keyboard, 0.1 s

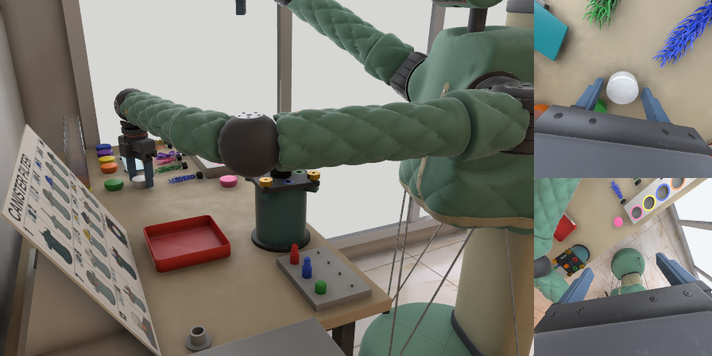R -64 23 1181, 0 100 -1, -2 1 100, 110. L -352 461 1157, 0 100 0, 75 0 -66, 67. Base. Camera 481, 0 37 93, 100 1 0

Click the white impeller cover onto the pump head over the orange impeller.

L> x27
